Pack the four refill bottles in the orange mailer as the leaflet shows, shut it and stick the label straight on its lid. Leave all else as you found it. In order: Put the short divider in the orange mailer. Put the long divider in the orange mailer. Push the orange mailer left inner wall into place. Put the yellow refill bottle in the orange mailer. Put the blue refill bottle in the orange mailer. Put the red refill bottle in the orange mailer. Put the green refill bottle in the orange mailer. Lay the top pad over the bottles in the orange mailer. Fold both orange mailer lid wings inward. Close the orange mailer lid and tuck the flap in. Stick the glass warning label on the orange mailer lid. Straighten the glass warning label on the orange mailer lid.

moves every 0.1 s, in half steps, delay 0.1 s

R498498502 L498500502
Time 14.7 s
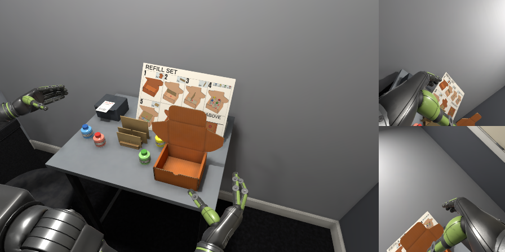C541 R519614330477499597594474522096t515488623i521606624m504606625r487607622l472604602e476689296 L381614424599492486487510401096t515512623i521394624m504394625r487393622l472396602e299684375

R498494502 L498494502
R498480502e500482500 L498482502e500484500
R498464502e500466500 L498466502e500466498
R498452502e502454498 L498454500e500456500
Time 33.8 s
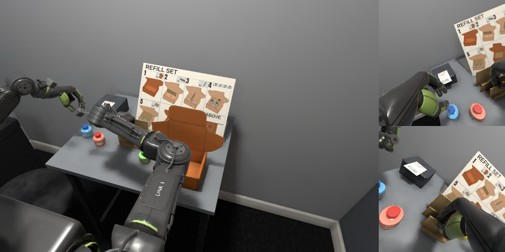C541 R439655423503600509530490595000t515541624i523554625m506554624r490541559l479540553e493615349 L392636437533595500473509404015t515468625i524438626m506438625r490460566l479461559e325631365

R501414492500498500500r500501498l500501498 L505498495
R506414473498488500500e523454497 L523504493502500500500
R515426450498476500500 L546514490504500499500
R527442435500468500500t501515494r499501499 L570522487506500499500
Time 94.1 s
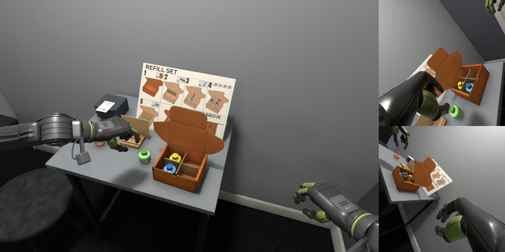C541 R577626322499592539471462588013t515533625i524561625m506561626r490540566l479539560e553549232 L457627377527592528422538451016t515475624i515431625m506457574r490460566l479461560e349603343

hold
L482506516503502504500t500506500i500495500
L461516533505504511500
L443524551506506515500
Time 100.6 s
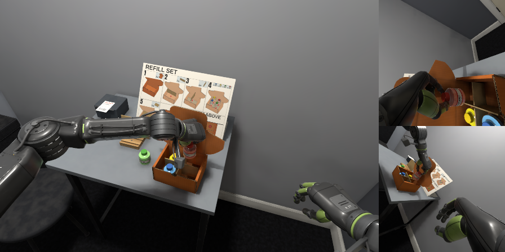C541 R577626322499592539471462588013t515533625i524561625m506561626r490540566l479539560e553549232 L507637389489588546405505468009t516470624i517438625m507455563r490457556l478458551e413597351

hold
hold
L499518496502498500500
L499540494
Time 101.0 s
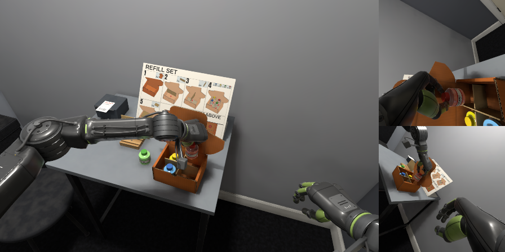C541 R577626323499592539471462588013t515533625i524561625m506561626r490540566l479539560e553549232 L508637389489588546405505468009t516470624i517438625m507455563r490457556l478458551e414596351

L499554496500500502500
L498556500
L498556498
L498548498
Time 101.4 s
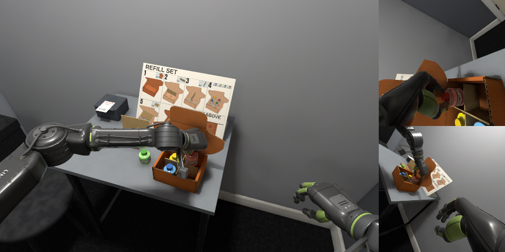C541 R577626323499592539471462588013t515533625i524561625m506561626r490540566l479539560e553549232 L508648388488588546406504467009t516470624i517438625m507455563r490457556l478458551e415602351

L498538500
L498528500t502485495i501515495
L498514498t500495499i500505499
Lt500501500i500499500
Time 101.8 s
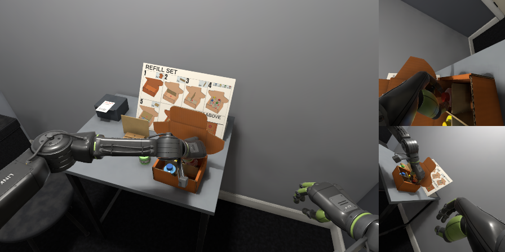C541 R577626323499592539471462588013t515533625i524561625m506561626r490540566l479539560e553549232 L508657388488588547406504467009t516470624i516438625m507455563r490457556l478458551e415608351

Lt500503500i501497500
L496496499t500503500i501497500
hold
Lt500502500
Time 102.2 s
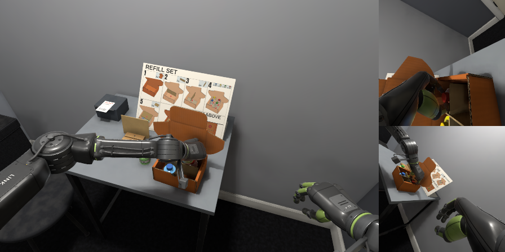C541 R577626322499592539471462588013t515533625i524561625m506561626r490540566l479539560e553549232 L508658388488588547406504467013t516473624i516434625m507455563r490457556l478458551e415608351

Li500499500m500501503r500502502l500501502
Lt499501500i499498500m500501507r500501504l500501503
Lm500502508r500503505l501502506
Li499498500m500501507r500501506l501501503
Li499499500m500500505
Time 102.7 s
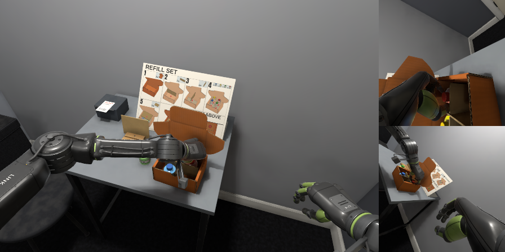C541 R577626323499592539471462588013t515533625i524561625m506561626r490540566l479539560e553549232 L508658388488588547406504467016t516475624i516432625m507457569r490459559l478459554e415608351

Lm500500502r500500504l500500502
L498492498m500499502r500500502
L496472497r500500502e502482500
L492450497t500506501i500495500r500500502l500500502e492468503
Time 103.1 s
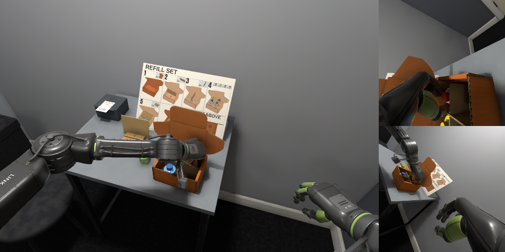C541 R577626323499592539471462588013t515533625i524561625m506561626r490540566l479539560e553549232 L508658388488588547406504467016t515475624i515431625m507457573r490460564l478460557e415608351

L468446498e468466512
L440460498496502499500t500505500
L413468504490504497500l501501501
L394488510483506494500
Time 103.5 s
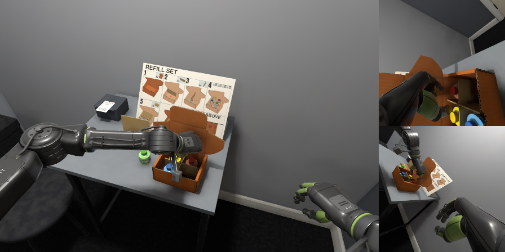C541 R577626322499592539471462588013t515533625i524561625m506561626r490540566l479539560e553549232 L502648388489588546405505468024t515480625i515426625m507456574r490460566l478460559e408602353

L385496515475508493500
L386498521471510492500e387504499
L393502530469512490500
L400506539467512490500
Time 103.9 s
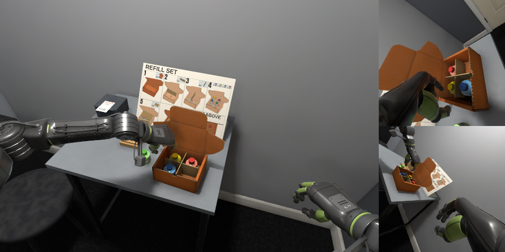C541 R577626323499592539471462588013t515533625i524561625m506561626r490540566l479539560e553549232 L479647391495595532404505472025t515481624i515426625m507456574r490460566l479461559e384603355

L418512541471510492500
L441512536479506493500
L469508520
L489502507
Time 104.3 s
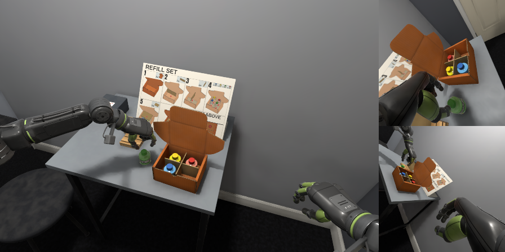C541 R577626323499592539471462588013t515533625i524561625m506561626r490540566l479539560e553549232 L462649398504599513403506478025t515481624i515426625m507456574r490460566l479461559e371607352

L498500500500500500500
L498498500
hold
L496500499
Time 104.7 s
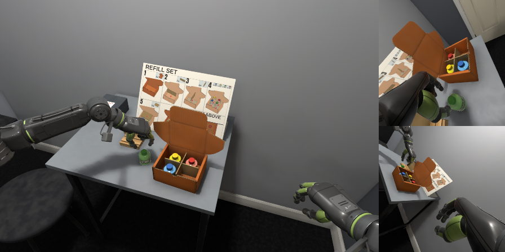C541 R577626322499592539471462588013t515533625i524561625m506561626r490540566l479539560e553549232 L461650399504599512403507478025t515481624i515426625m507456574r490460566l479461559e371608352

L498518500
L498536502
L498540502
L498534500
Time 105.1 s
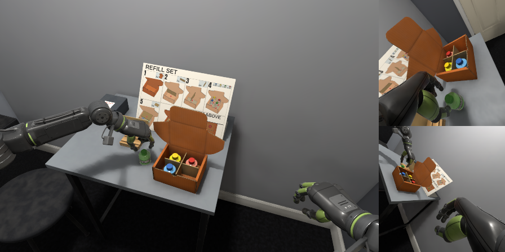C541 R577626322499592539471462588013t515533625i524561625m506561626r490540566l479539560e553549232 L461655400504599511403507478025t515481624i515426625m507456574r490460566l479461559e371610352

L498518498
hold
hold
L498498500500500502500t500494500i500506500
Lt500488500i500512500
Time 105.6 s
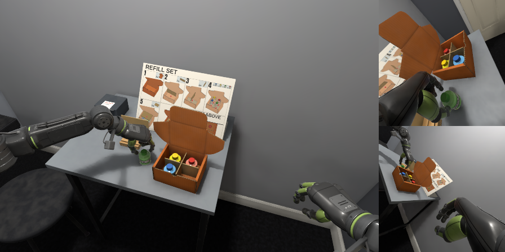C541 R577626322499592539471462588013t515533625i524561625m506561626r490540566l479539560e553549232 L461659400504599512403507478025t515481624i515426625m507456574r490460566l479461559e371613352

Li500512500
Lt500491500i500506500
Lt500501500i500501499
Lt500495498i501509497m500500499r500500499l500500499
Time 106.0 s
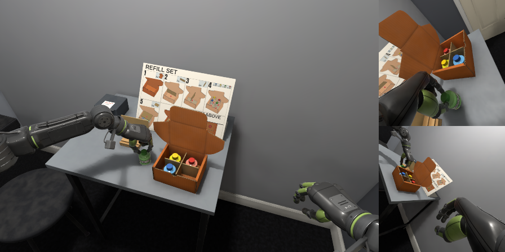C541 R577626323499592539471462588013t515533625i524561625m506561626r490540566l479539560e553549232 L461659400503599511403505478010t515471624i515435626m507456574r490460566l479461559e372612352

Lt501487496i503517495m500500497r500500497l500500497
Lt502479493i504522492
Li503520493m500500497r500500497l501499497
Lt502479493m500500497r500500497l501499498
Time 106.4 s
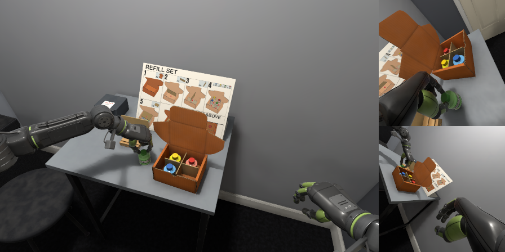C541 R577626323499592539471462588013t515533625i524561625m506561626r490540566l479539560e553549232 L461659400503599511403506478009t515471624i516438625m507456572r490460564l479461557e372612352

Lm500500497r500500497l501499498
Lm500500497r500500497l500500498
Lm500500497r500500497l500500498
L498492498
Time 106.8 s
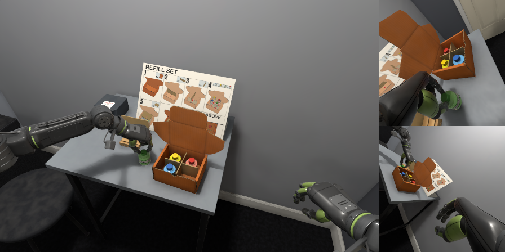C541 R577626323499592539471462588013t515533625i524561625m506561626r490540566l479539560e553549232 L461659400503599511403505478009t515471624i515438625m507456568r490460560l479460554e372612352

L498470498m500500497r500499497l500499498e500482502
L501440496e498466502
L505412493m500500497l500499498
L514400486
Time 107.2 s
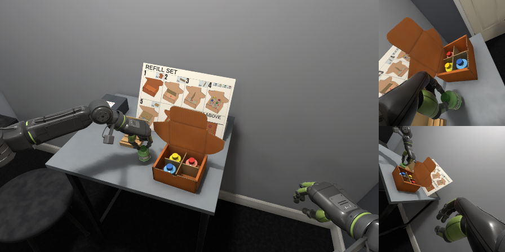C541 R577626323499592539471462588013t515533625i524561625m506561626r490540566l479539560e553549232 L462651400503599511403506478009t515471624i515438625m507456565r490459557l479459552e372609352

L531398478m499499498r499499499l500499499
L547412468
L566444458500498500500e548460506
L582478448r500498499
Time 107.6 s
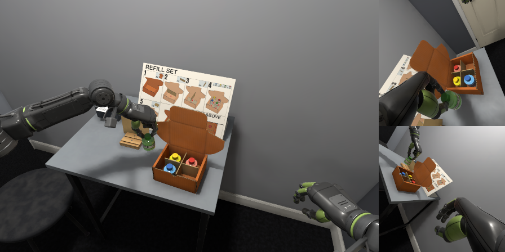C541 R577626322499592539471462588013t515533625i524561625m506561626r490540566l479539560e553549232 L470631394503599511403506478009t515471624i515438625m506455562r490458556l478458551e377599354

L590500443
L590512443
L588520445
L581524450502500498500e567498497
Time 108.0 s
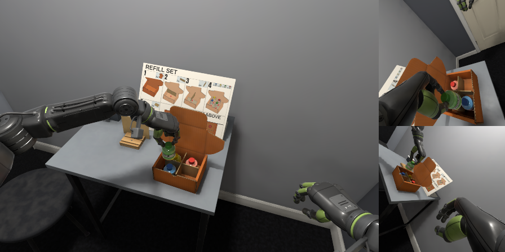C541 R577626323499592539471462588013t515533625i524561625m506561626r490540566l479539560e553549232 L490632383503599511403505478009t515471624i515438625m506455562r490457556l478458551e390596355

L566520458
L546512470
L522506483
hold
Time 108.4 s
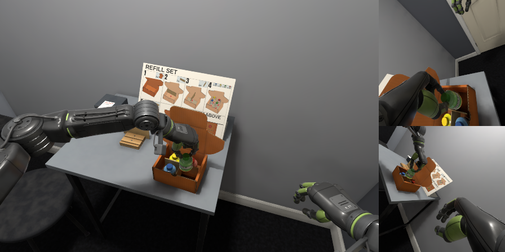C541 R577626322499592539471462588013t515533625i524561625m506561626r490540566l479539560e553549232 L503636375503599512403506478009t515471624i515438625m506455562r490457556l478458551e402596354

hold
hold
L500518500
L502540500498500498500
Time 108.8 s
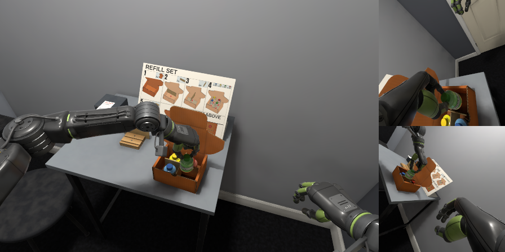C541 R577626323499592539471462588013t515533625i524561625m506561626r490540566l479539560e553549232 L503637375504599512403506478009t515471624i515438625m506455562r490457556l478458551e403597354

L500554500
L498556502
L498552498
L498546498
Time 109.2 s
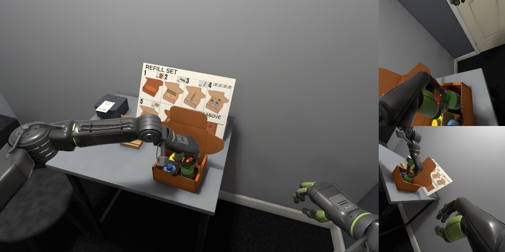C541 R577626323499592539471462588013t515533625i524561625m506561626r490540566l479539560e553549232 L504649375504599511403506478009t515471624i515438625m506455562r490457556l478458551e403603354

L498536498
L498530500t502484495i503515495
L498514498t501495499i501505499
Lt500501500i500499500
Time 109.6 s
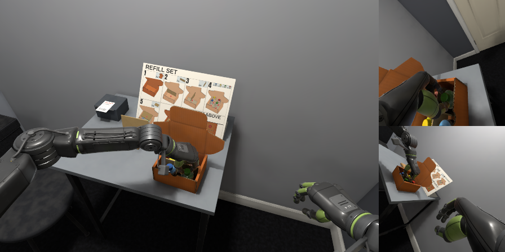C541 R577626322499592539471462588013t515533625i524561625m506561626r490540566l479539560e553549232 L504657375504599511403507478009t515471624i516438625m506455562r490457556l478458551e403608354

Lt500503500i500497500
L498496500t500504500i500496500
Li500497500
Li500497500m500501502r500501501l500501501
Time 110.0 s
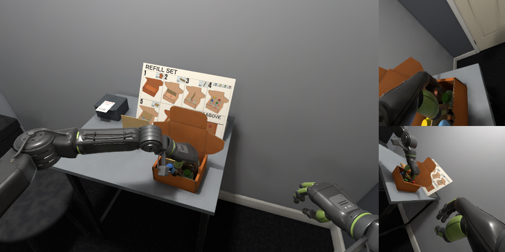C541 R577626322499592539471462588013t515533625i524561625m506561626r490540566l479539560e553549232 L504657375504599511403507478015t515474624i516434625m506455562r490457556l478458551e403608354

Lm500501506r500501502
Lm500501508r500502506l501502505
Lm500501507r500501504l500501504
Li499499500m500500505r500503504l501502506
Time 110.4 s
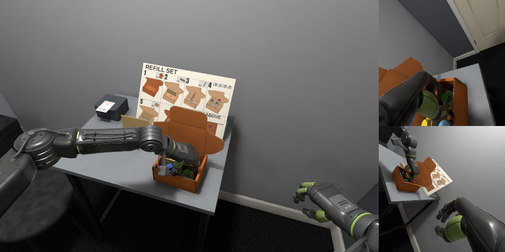C541 R577626323499592539471462588013t515533625i524561625m506561626r490540566l479539560e553549232 L504657375504599511403507478016t515475624i516431625m506457569r490459560l478460554e403608354

Lm500501503r500501505
Lm500500502l501501504
L496494499m500500502
L496476499e502482500
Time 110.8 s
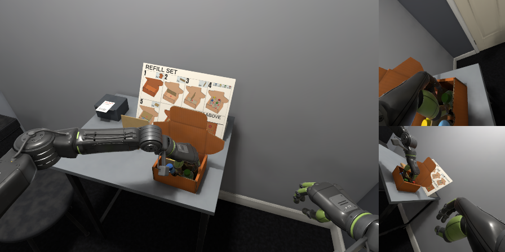C541 R577626323499592539471462588013t515533625i524561625m506561626r490540566l479539560e553549232 L504657375504599511403507478017t515476624i515430625m506457573r490460565l479461559e403608354

L496454499500498500500r500500501e500468502
L496436497500494500500m500499501
L495434495500490500500
L498430498500488498500
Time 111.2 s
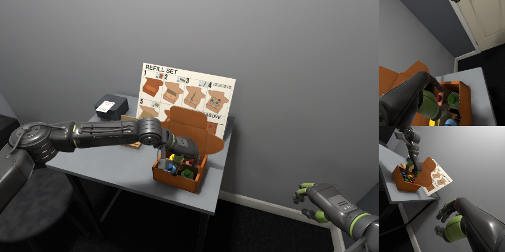C541 R577626323499592539471462588013t515533625i524561625m506561626r490540566l479539560e552550232 L504648375504599511403507475017t515476624i515430625m506457574r490460566l479461560e403603354

L498452500498486498500
L500474500
L498490500500496500500
hold
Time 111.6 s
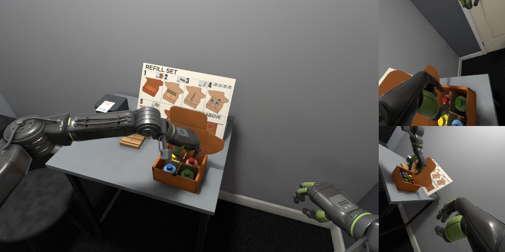C541 R577626323499592539471462588013t515533625i524561625m506561626r490540566l479539560e552549232 L504639375504599511406508468017t515476624i515430625m506457574r490460566l479461560e403598354

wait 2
Lt499504501i501495501m500500504
Lt499515502i501485502m499495522
Lt500526501i504473501m498472544
Lt500530498i505474498m499449545
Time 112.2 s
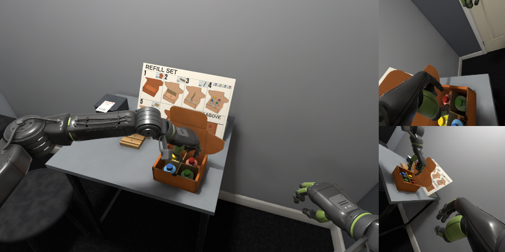C541 R577626322499592539471462588013t515533625i524561625m506561626r490540566l479539560e552549232 L504639375504599511406507467024t515480625i516424627m506457581r490460566l479461560e403597354

Lt501524497i506479496m500443528
L498496498i506490497m502467508
Lm502482500
Lt500501500
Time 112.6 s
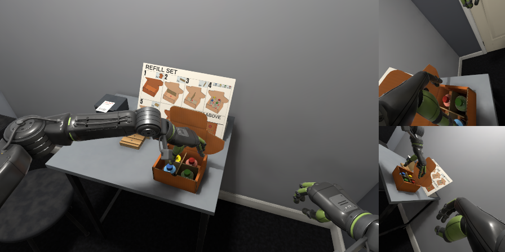C541 R577626323499592539471462588013t515533625i524561625m506561626r490540566l479539560e552549232 L504639375504599511406507467096t515511623i522400626m505401626r490460566l479461560e403597354

L494498499t500495502i501502500m500506500
L482498502500496500500t500488502i500509500m500512500
L467498506500492498500t500488501m500512500
L455498508500488498500t499488500m500512500
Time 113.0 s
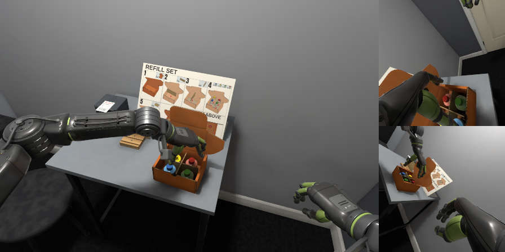C541 R577626322499592539471462588013t515533625i524561625m506561626r490540566l479539560e552549232 L503639375504599511406507466090t516508624i524403627m506403625r490460566l479461560e402597354

L448500509498486498500t499491500i500506499m500512500
L442498510498486500500t500489500i500509499m500512500
L436498512498484500500t500488500i500510500m500512500
L434498513498482498500t500490500i500511500m500512500e444496499
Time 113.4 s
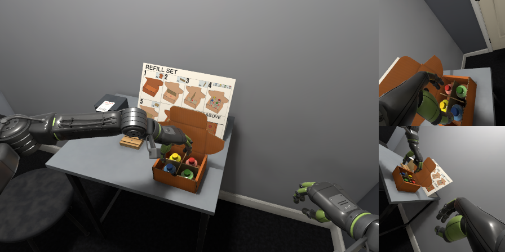C541 R577626323499592539471462588013t515533625i524561625m506561626r490540566l479539560e552549232 L492639377504599511410508457064t515494625i524413626m506417625r490460566l479461560e392598355

L433498515500482498500t500490500i500512500m500512500e446492495
L435498520500482498500t500491500i500512500m500511500
L435500522498482500500t500490500i500513500m500505500
L438494526498482498500t500490500i500506500m500504500
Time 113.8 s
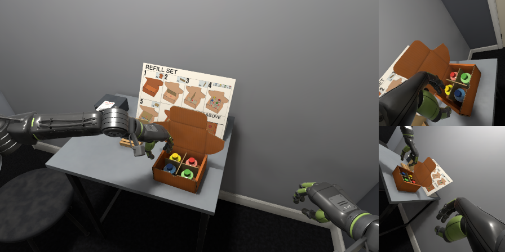C541 R577627322498592539471462588013t515533625i524561625m506561626r490540566l479539560e552550233 L478640381504599511417509445037t515481625i524427626m506432626r490460566l479461560e380597354

L440500528498480498500t500496500i500505500
L441500534498480500500t500495500
L444498539498482500500t500496499i500504499m500503499
L448498543498482498500t500497500i500501500m500501500
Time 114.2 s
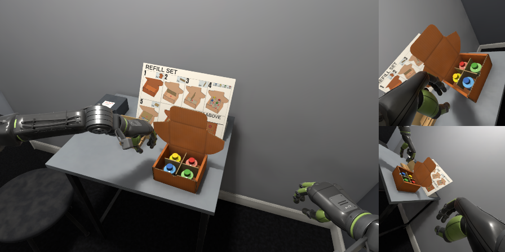C541 R577626323499592539471462588013t515533625i524561625m506561626r490540566l479539560e552550233 L466639387504599510425509434023t515473625i524435626m506435626r490460566l479461560e370598352

L451500546500482498500e477496493
L453498548500482498500m500499500
L457496551500482498500
L465500554498480498500
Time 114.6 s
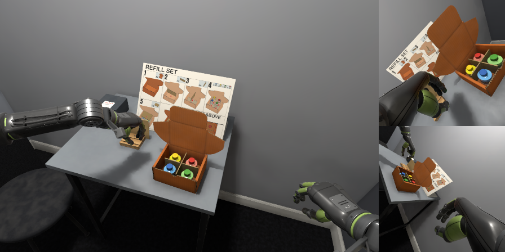C541 R577626323499592539471462588013t515533625i524561625m506561626r490540566l479539560e552549233 L455639398504599510435510424019t515470625i524436626m506436625r490460566l479461560e364598350

L470498561498480498500
L476498561498480500500
L482498562500482500500
L488498563500482498500
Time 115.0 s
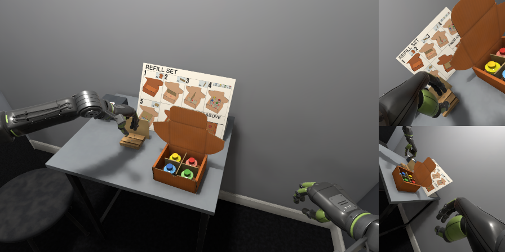C541 R577626323499592539471462588013t515533625i524561625m506561626r490540566l479539560e552549233 L449639410504600508447509416020t515471625i524436626m506436625r490460566l479461560e366599351

L490498563500480498500
L494496562500482498500e539496509
L500496561500484498500e549492511
L501496555500484498500
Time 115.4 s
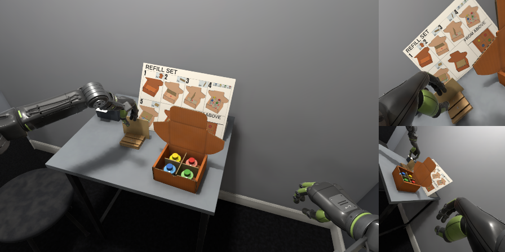C541 R577626323499592539471462588013t515533625i524561625m506561626r490540566l479539560e552549232 L447639424504600508459509409020t515470625i524436626m506436625r490460566l479461560e373599353

L502498547502486498500
L501496538502490498500
L500498530500492500500
L498498516
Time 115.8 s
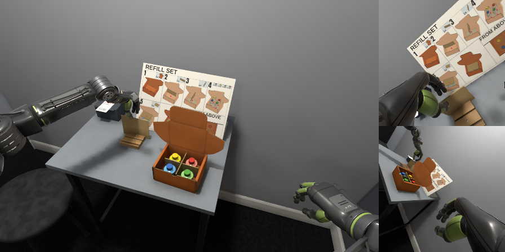C541 R577626323499592539471462588013t515533625i524561625m506561626r490540566l479539560e552550232 L447639435504600508468509406020t515470625i524436626m506436625r490460566l479461560e383599354

hold
hold
hold
L496516499502498498500
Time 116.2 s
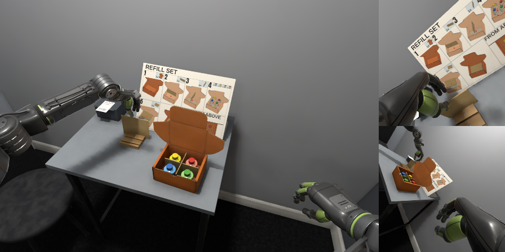C541 R577626323499592539471462588013t515533625i524561625m506561626r490540566l479539560e552549232 L447639437503600508470509405020t515470625i524436626m506436625r490460566l479461560e386599355

L496534499
L496540497
L498532498
L498518498
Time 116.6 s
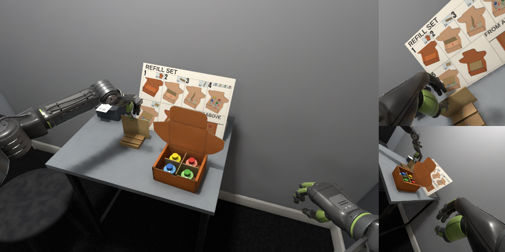C541 R577626323499592539471462588013t515533625i524561625m506561626r490540566l479539560e552549232 L447645437504600509471510405020t515470625i524436626m506436625r490460566l479461560e384602355

L498504500502500500500
hold
Lt500493499i500506499m500504500
hold
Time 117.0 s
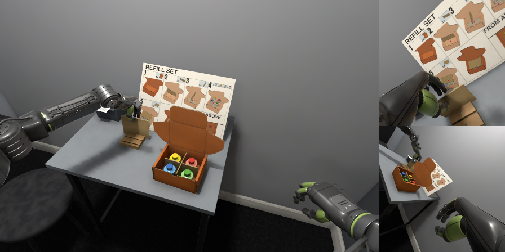C541 R577626322499592539471462588013t515533625i524561625m506561626r490540566l479539560e552549232 L447648437503599510471510405020t515470625i524436626m506436625r490460566l479461560e384603355

Lt500494500i500506500m500505500
Lt500496500i500504500m500505500
Lt500497500i500504500m500505500
Lt500496500i500505500m500505500
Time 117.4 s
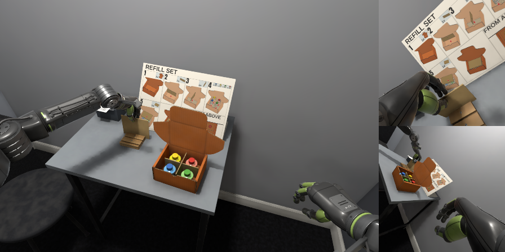C541 R577626323499592539471462588013t515533625i524561625m506561626r490540566l479539560e552549232 L447648437503599510471510405007t515464624i524442625m506441625r490460566l479461560e384603355

Lt500495500i500504500m500505500
Lt500501500i500505500m500505500
Lt500496498i499502499m500501499
Lt501489496i499504498m500503498r500499498l500499498
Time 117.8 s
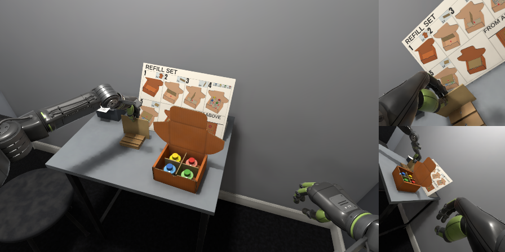C541 R577626322499592539471462588013t515533625i524561625m506561626r490540566l479539560e552549232 L447648437504599510471510405001t515462625i524447626m506446626r490460566l479461560e384603355

Lt502481493i498505497m499504496r500500497l501500497
Li498507497m499506496
Lm499507497r500500497l501500497
Li498508497m500507497r500500497
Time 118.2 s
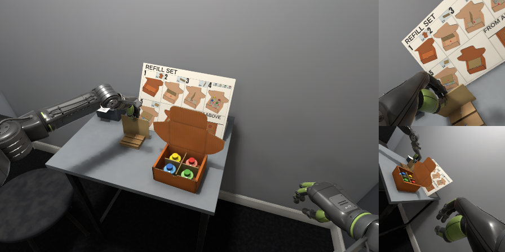C541 R577626323499592539471462588013t515533625i524561625m506561626r490540566l479539560e552550232 L447648437503599510471510405000t515460624i523447625m506446624r490460563l479461557e384603355

Ll500500498
Lr500500497l500500498
hold
L498494498r500499497l500499498
L496474497
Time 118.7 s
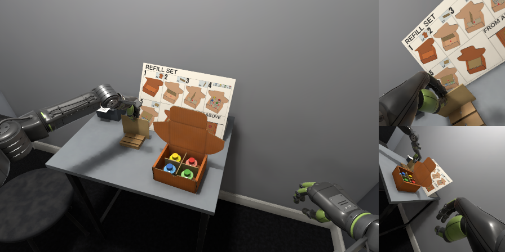C541 R577626323499592539471462588013t515533625i524561625m506561626r490540566l479539560e552550232 L447648437503599510471510405000t515460624i523447625m506447625r490460559l479461554e384603355

L497452494
L494446469508500497500r499499498l500499498
L490452440519500494500e423480488
L487460420525502491500e406484479
